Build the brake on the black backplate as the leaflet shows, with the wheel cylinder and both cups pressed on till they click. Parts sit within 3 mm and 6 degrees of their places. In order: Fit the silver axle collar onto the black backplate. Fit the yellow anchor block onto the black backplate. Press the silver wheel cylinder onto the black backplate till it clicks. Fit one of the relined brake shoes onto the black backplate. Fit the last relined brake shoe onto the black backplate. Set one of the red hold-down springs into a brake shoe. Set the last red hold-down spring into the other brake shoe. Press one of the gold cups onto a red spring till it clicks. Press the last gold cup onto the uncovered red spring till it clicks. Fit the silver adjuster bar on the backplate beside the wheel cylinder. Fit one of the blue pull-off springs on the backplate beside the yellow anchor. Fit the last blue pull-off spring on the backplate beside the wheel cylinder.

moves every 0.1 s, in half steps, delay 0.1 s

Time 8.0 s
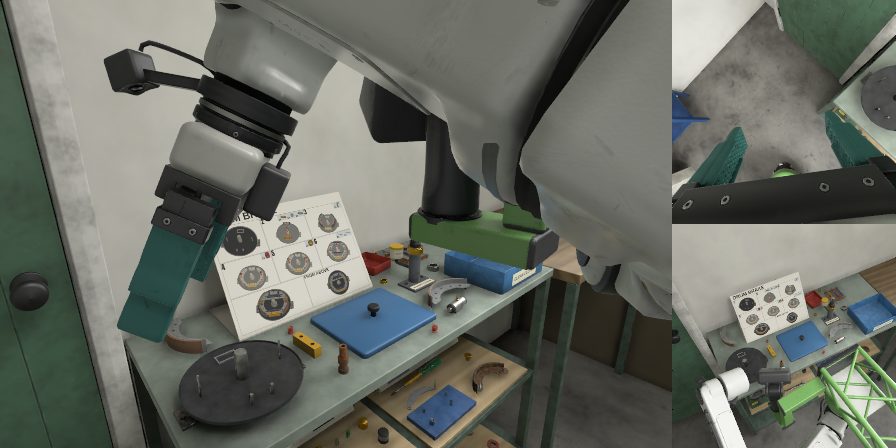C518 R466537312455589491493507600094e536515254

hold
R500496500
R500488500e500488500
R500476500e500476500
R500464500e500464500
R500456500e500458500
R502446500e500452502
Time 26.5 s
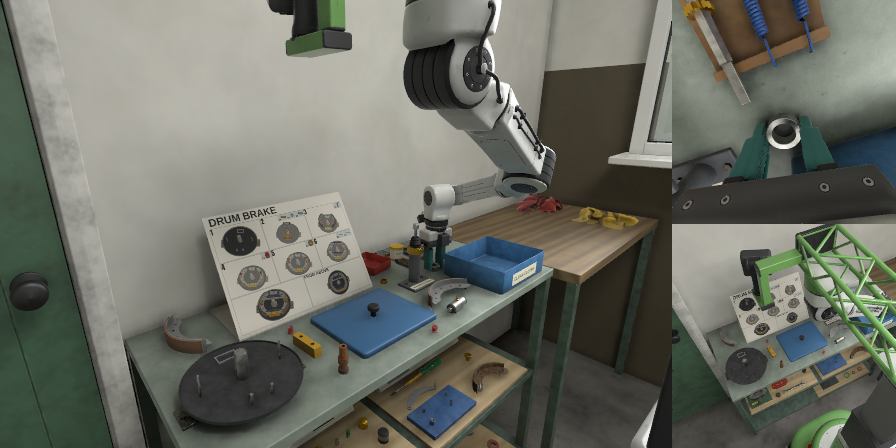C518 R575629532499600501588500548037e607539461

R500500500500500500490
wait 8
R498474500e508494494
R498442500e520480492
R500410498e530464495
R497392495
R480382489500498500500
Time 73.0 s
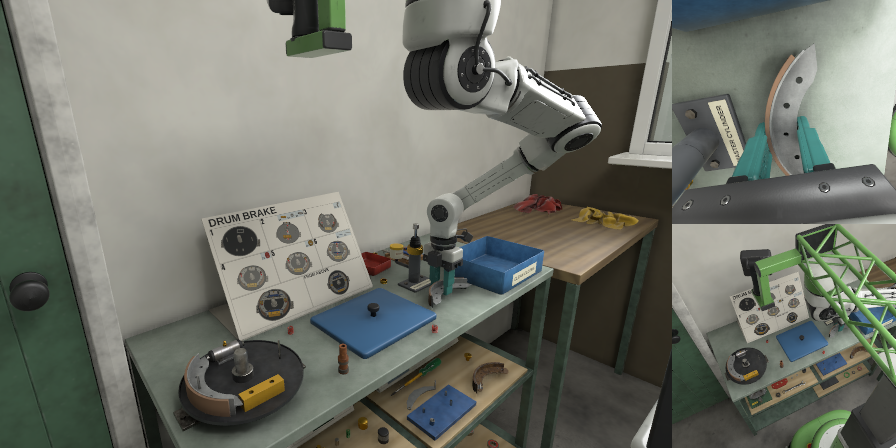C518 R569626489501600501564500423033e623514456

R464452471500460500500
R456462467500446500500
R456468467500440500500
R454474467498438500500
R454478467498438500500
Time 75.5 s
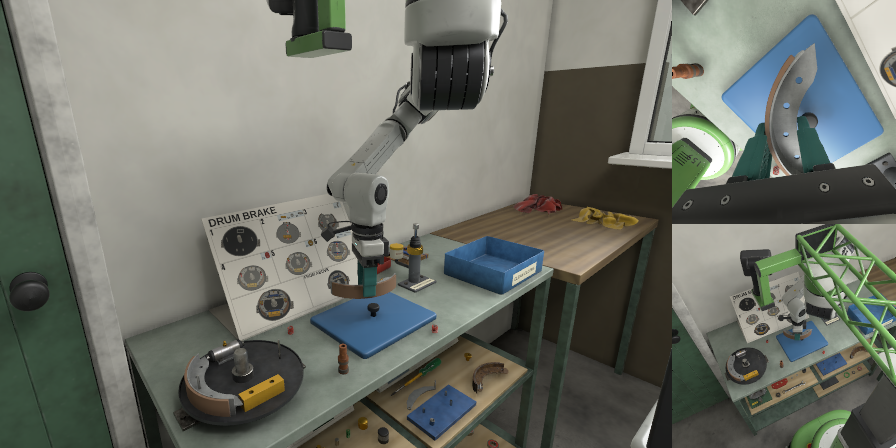C518 R513605446498600500475500597033e552500504

R456492467500438500500
R456492467500436500500
R457494465500436500500
R457496465498438500500
R454496467498438500500
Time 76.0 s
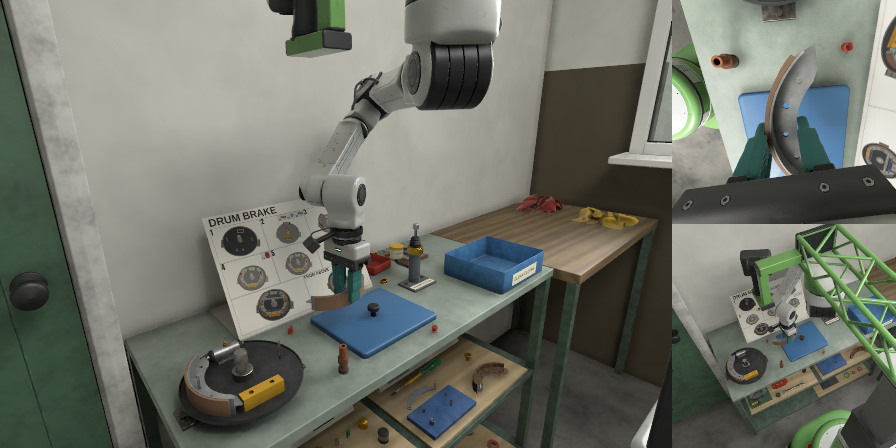C518 R502604437499600499426500567033e523497502

R454494467500436500500
R457494465500436502500
R457496465500438502500e436494468
R456496467500438500500
R457498465500438500500e433488462
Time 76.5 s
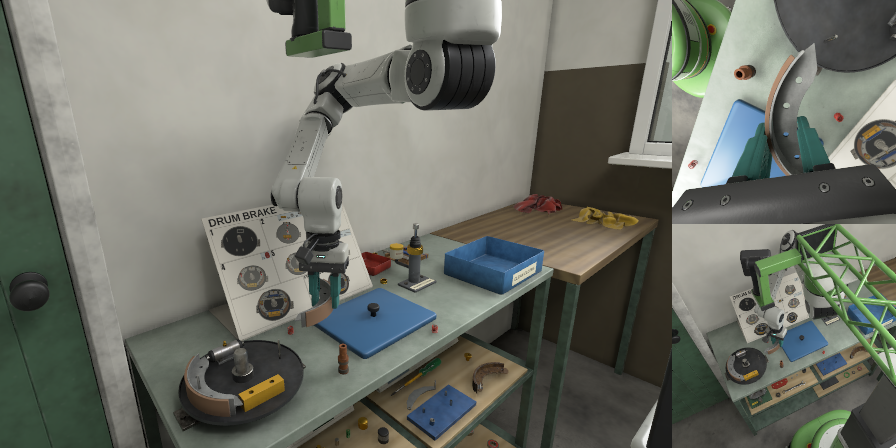C518 R490603428499600498401500515033e500493493

R457498465500436500500e450500468
R456498467500436500500
R456498467500438500500e449492463
R455502465500440502500e462508468
R453510462500454502500e470526472
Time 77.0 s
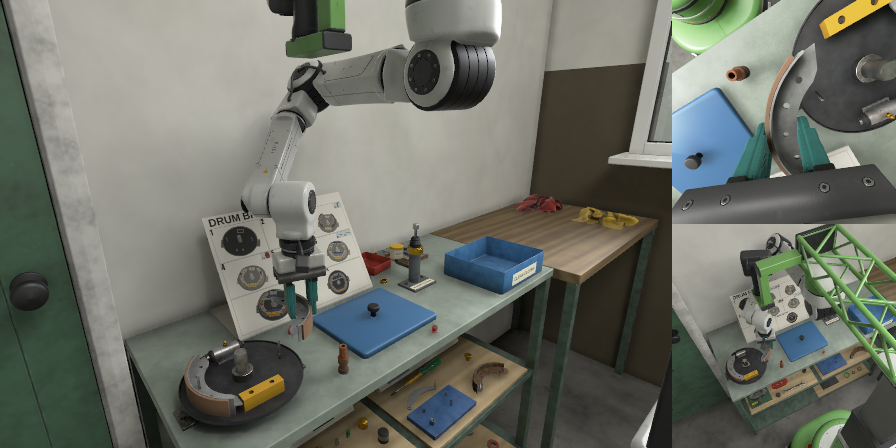C518 R478603419501600499409500458033e485491483

R451520464500470500500
R463532473500486500500
R483540486
R497526497
R499508498
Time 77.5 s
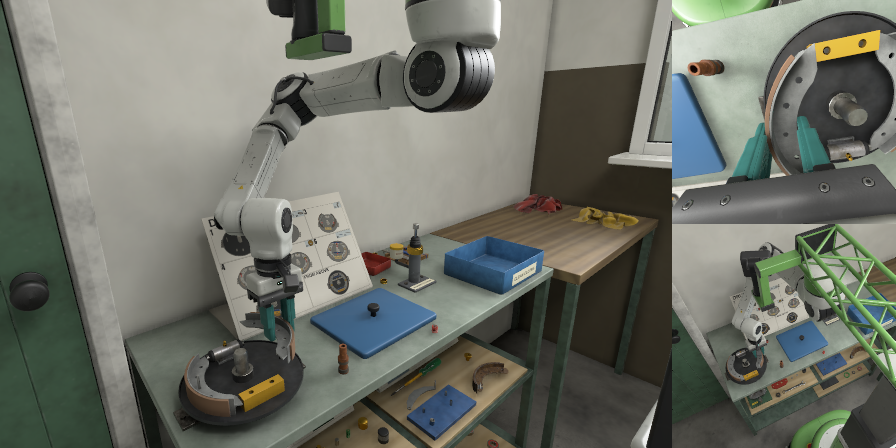C518 R468610412501600499422500437033e478499476

hold
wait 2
R502498500
R502502499
R501504496
R500508498
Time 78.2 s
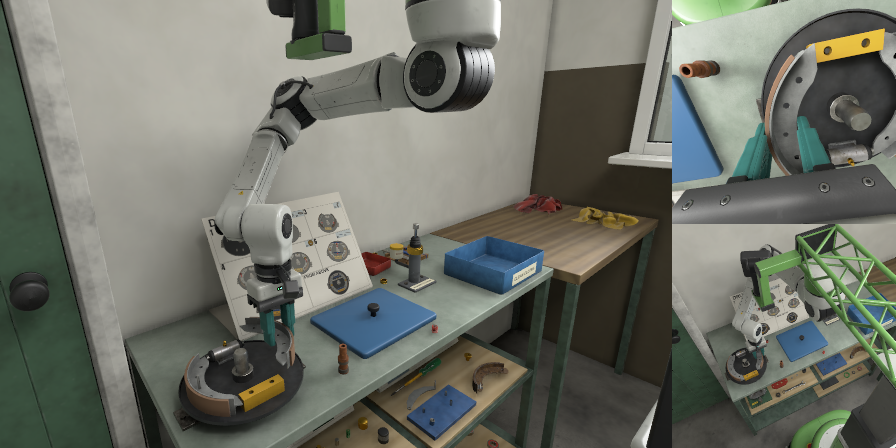C518 R468612411501600499422500437033e478500475

R502508500
R502510500
R500510500
R500510500
R500510500
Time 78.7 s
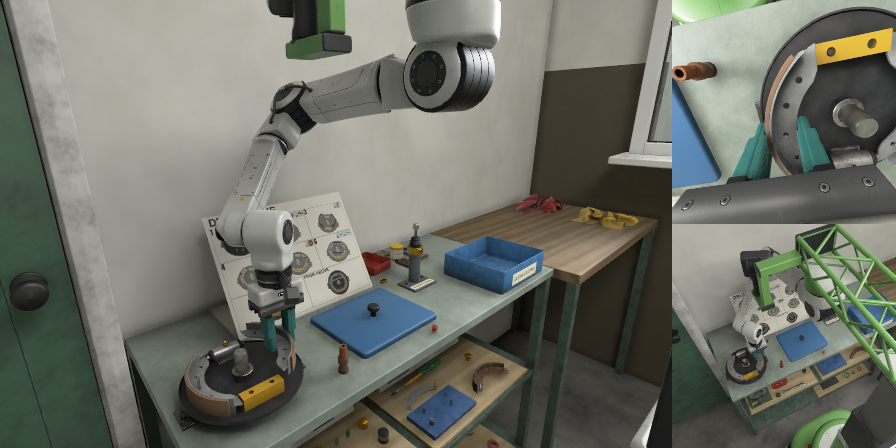C518 R468615411501600499422500437033e477503475

R502510500
R502508500
R500508500
R500510500e506514501
R500510500e511520505
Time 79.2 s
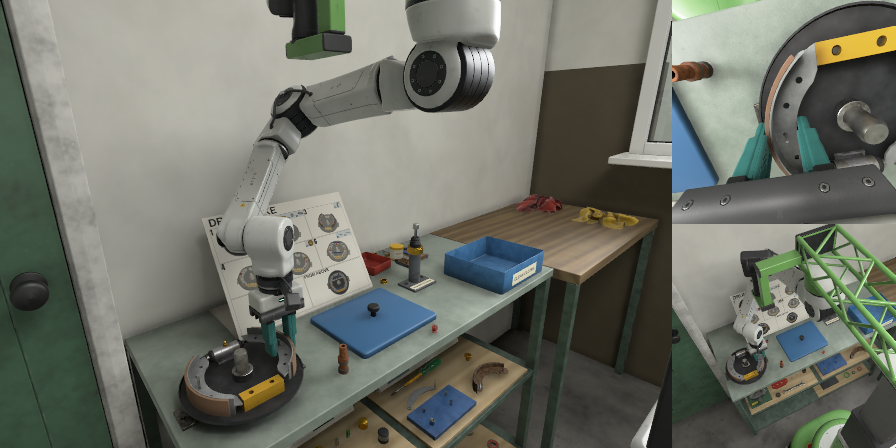C518 R469618411501600499422500437033e477505474

R500508500e511520505
R500510500e511522505
R500508500e511520505
R500504498
hold
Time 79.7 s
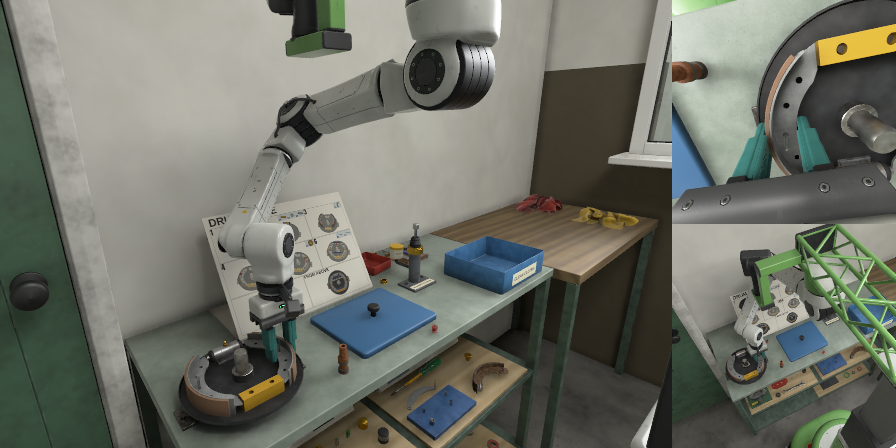C518 R468621411501600499422500437033e480510475

hold
R500498500
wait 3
R500500500500500500510
R500500500500500500506
hold
hold
R500496500
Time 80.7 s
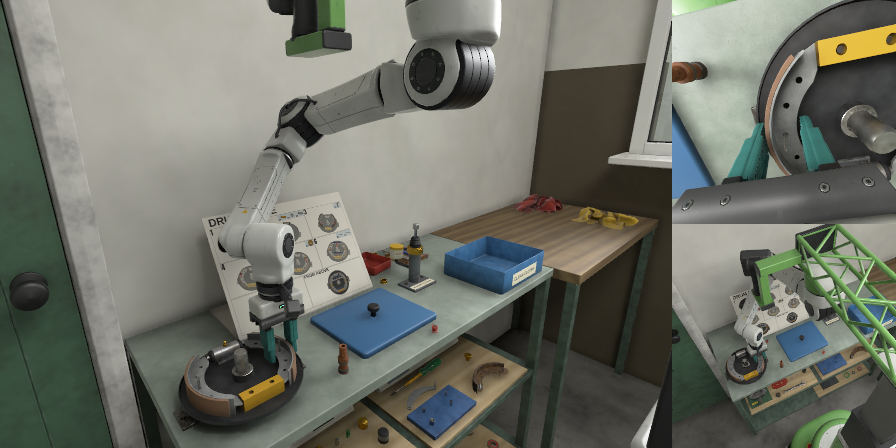C518 R468621411501600499422500437042e480510476

R500476500
R500452500500502500500
R503432505500508500500
R506426510499518498493
R507444514497536497500
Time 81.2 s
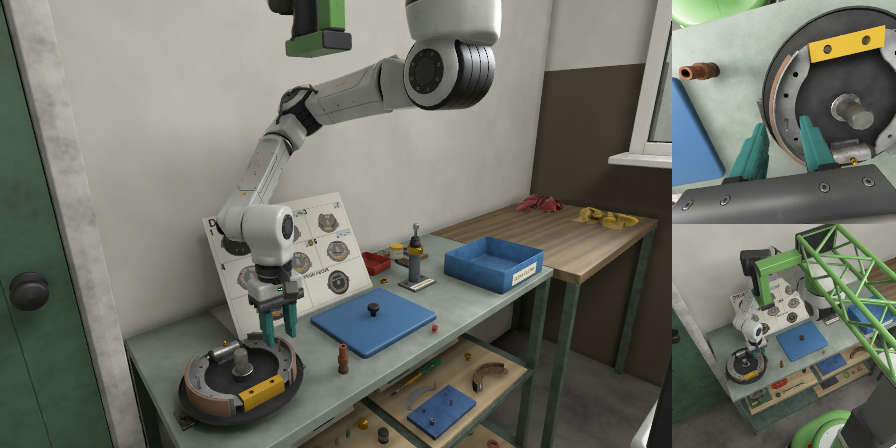C518 R469610412501600498420500441034e481504478

R506474516495552497500
R506494518493560496500
R508498518492564498500
R506498518492564498500
R506500518492562500500
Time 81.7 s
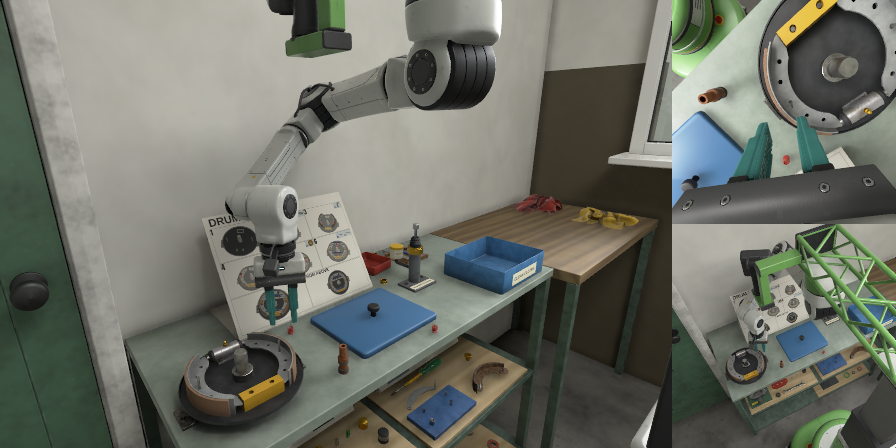C518 R470604416501600492401500486032e492502487

R504500519492562500500
R504500519493562503500
R501502521493564503500
R501504521493564503500
R501506521493562503500
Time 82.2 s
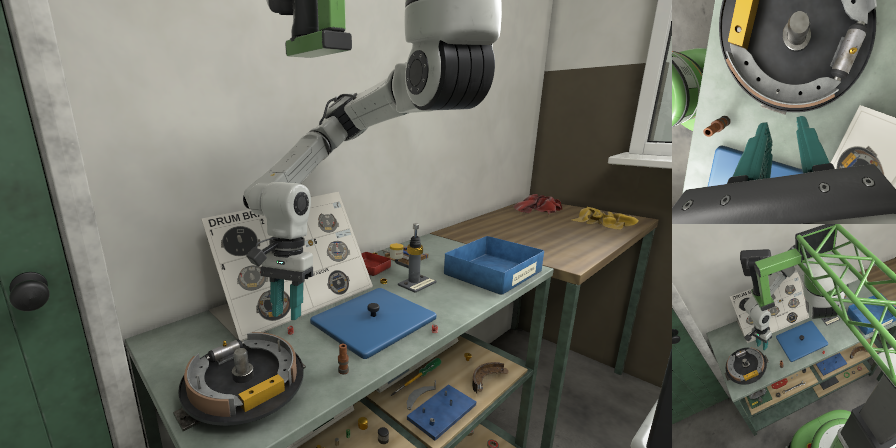C518 R471605422493599486410500543032e507509495

R499506520495562505500
R499508522494562507500
R499510522494562507500
R498512524497564505500
R497512522499564506500
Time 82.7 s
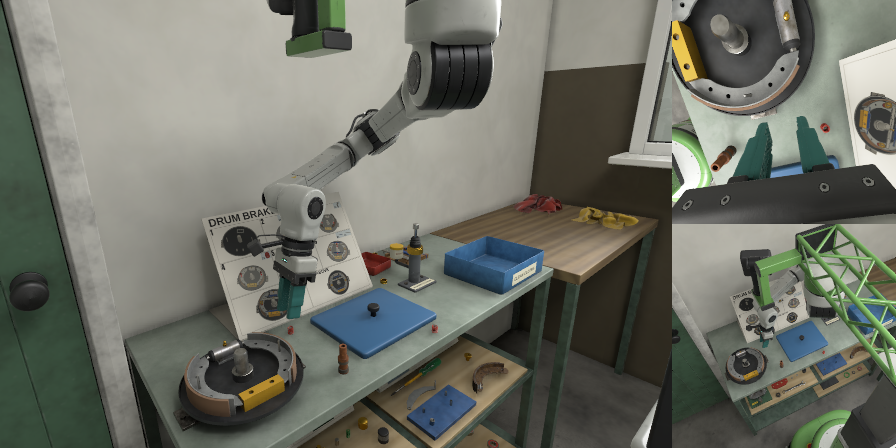C518 R471607428481598488447500585032e525519498

R496512524498562508500
R498512526498562508500
R498512526500564508500
R496512524500564508500
R496512526503562507500
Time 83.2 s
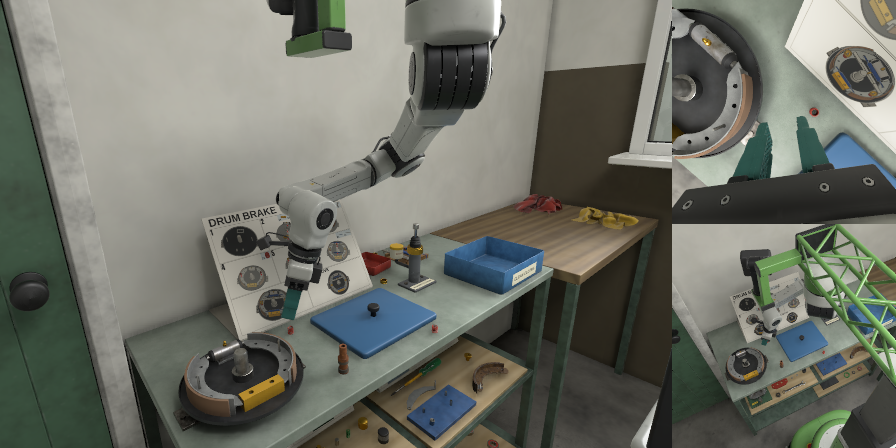C518 R470610434471596501503500600032e540533494

R497512528503562507500
R498510526503562507500
R498510526504562507500
R498512524505558505500
R501514523505550505500
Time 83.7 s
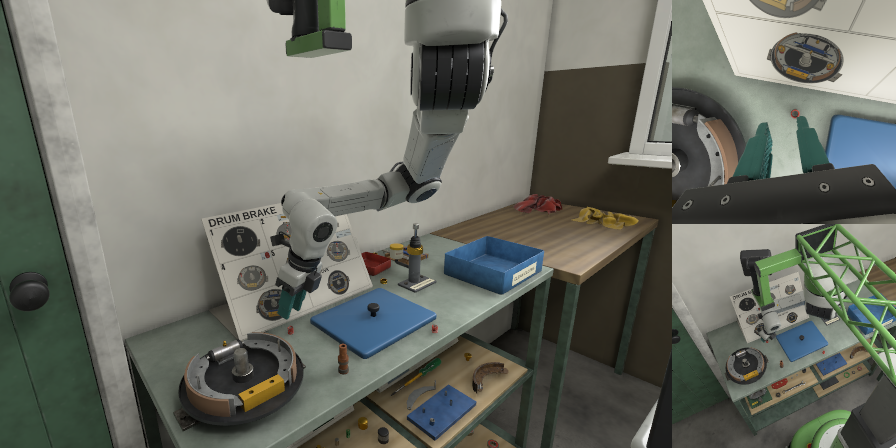C518 R469614441471594519556500583032e549548485

R499524520503532503500
R498534516502514500500
R498526510
hold
R500500500500500500500
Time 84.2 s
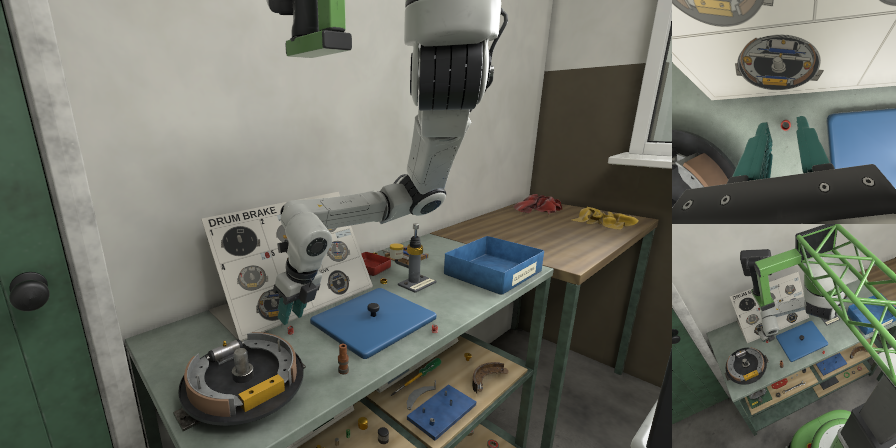C518 R469620445474593527572500570032e551554479

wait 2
R494516507
R489532512
R491538510
R497532503500500500468
R500520500
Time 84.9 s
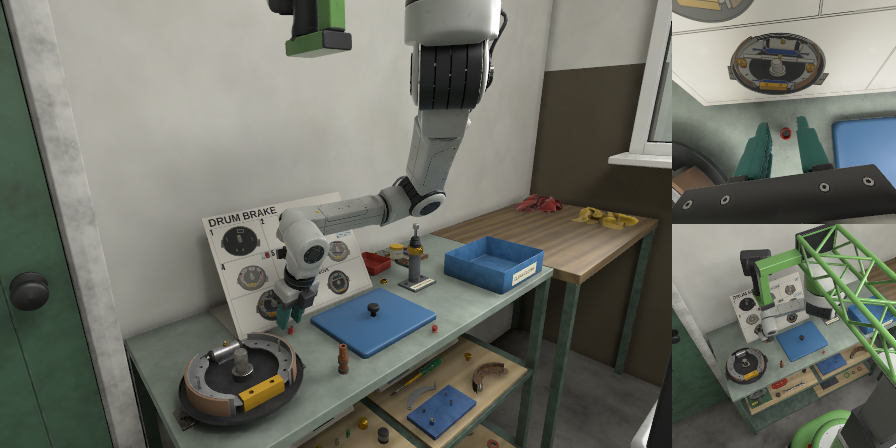C518 R468625447474593527572500570032e550555478

hold
hold
hold
hold
hold
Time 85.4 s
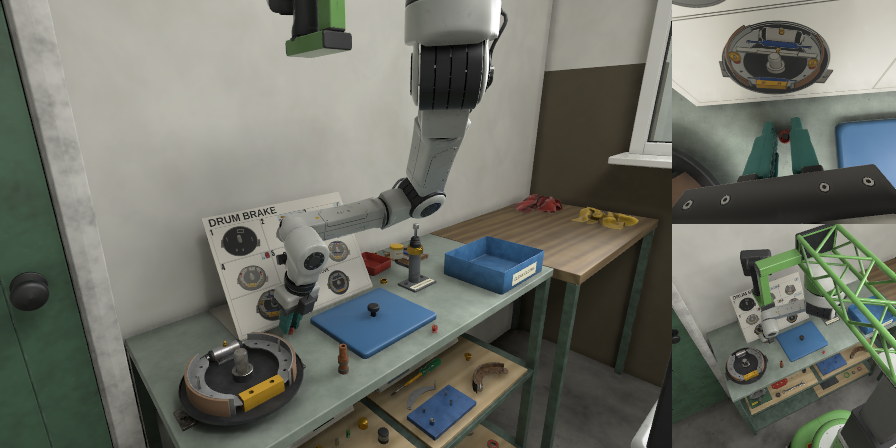C518 R468628447474593527572500570015e550556478

hold
R501476496500498500500
R500452490500492500500
R501444478500476500500
R500448465500460500500e491468529
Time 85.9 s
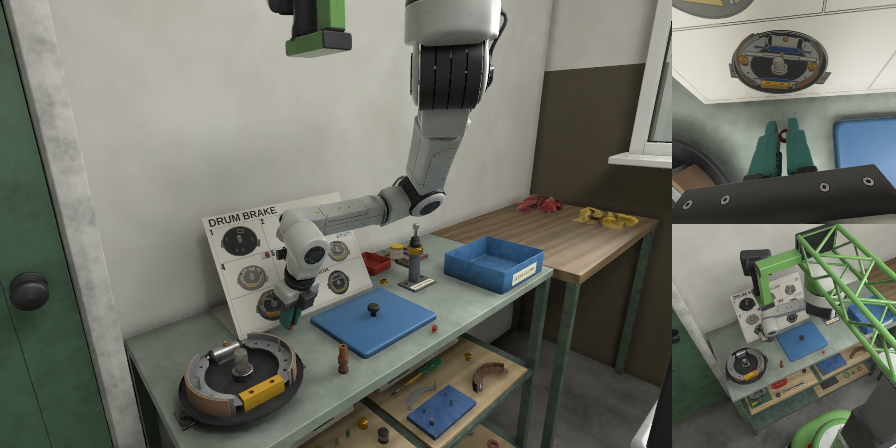C518 R468623446474593526570500571012e550554479

R500454455500448500500
R499458451500442500500
R499462451500440500500
R497464450500440500500
R497468450498440500500
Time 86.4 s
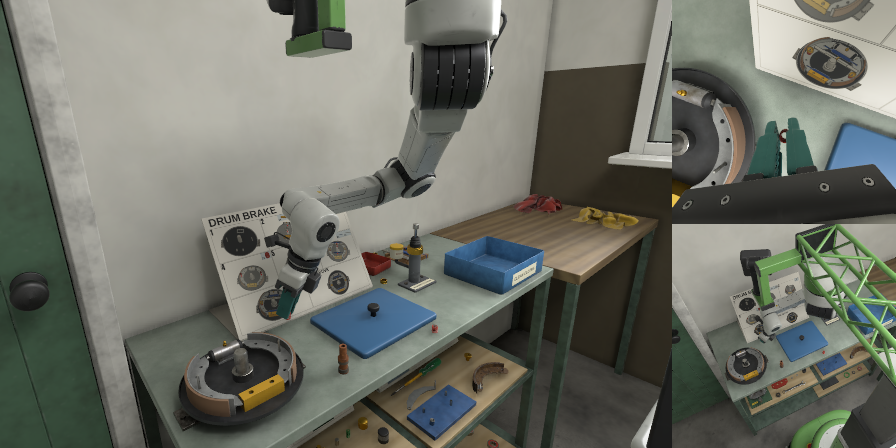C518 R468611435465593512531499595012e545544488

R497470450498440500500
R497476450500440502500
R498480448500440502500
R497484450498440500500
R497488452498440500500
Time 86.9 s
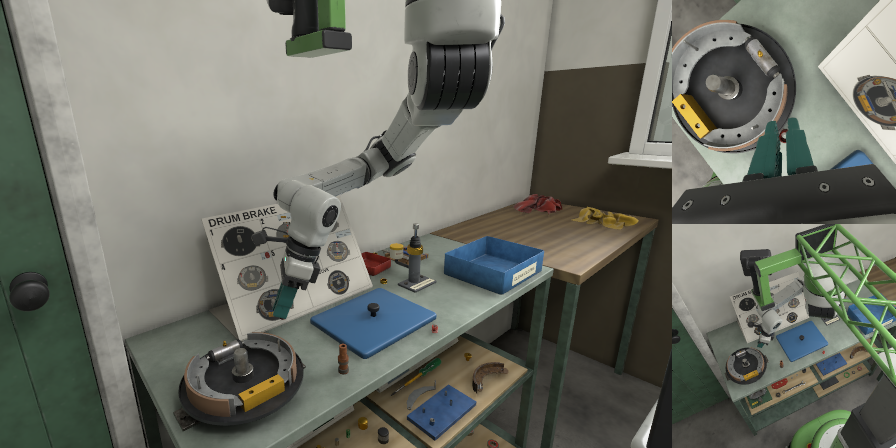C518 R467604422463593492477499597012e533531494

R498496456500446500500
R499504461500454500500
R497520470498472500500
R496530481498488500500
R498524489
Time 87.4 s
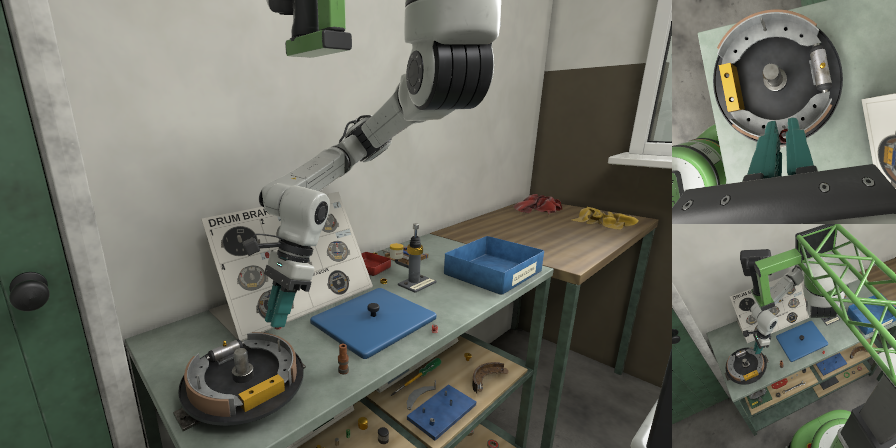C518 R466604411471593477438500578012e519523495

hold
hold
hold
R502500500
R502502500
R502506500
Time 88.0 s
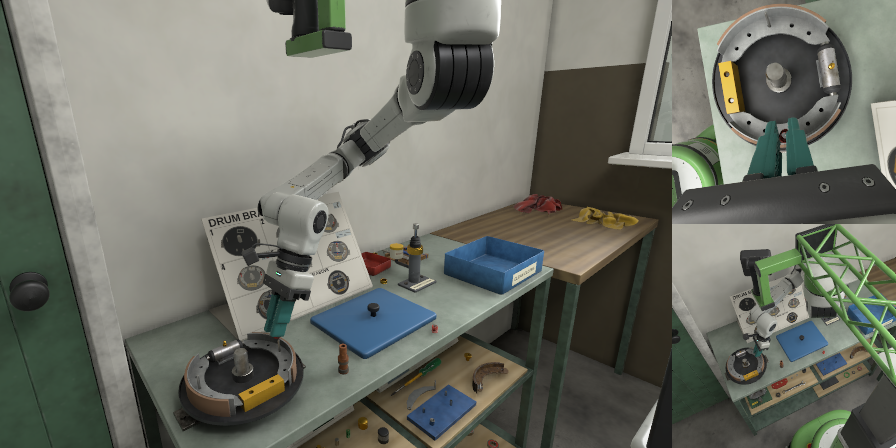C518 R466607410471593476437500578012e518525494

R500510500
R500510500
R500510500
R500512500
R500512500
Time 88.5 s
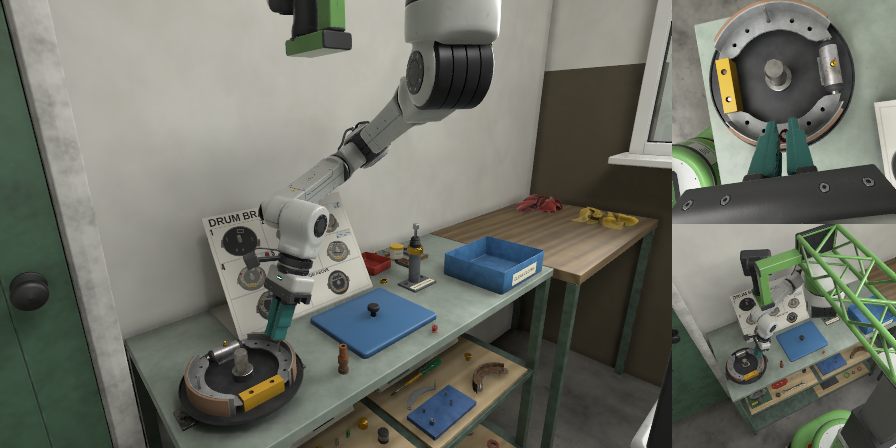C518 R466610410471593476437500578012e519526493

R502512500
R502510500
R500510500
R500510500
R500512498e493502496
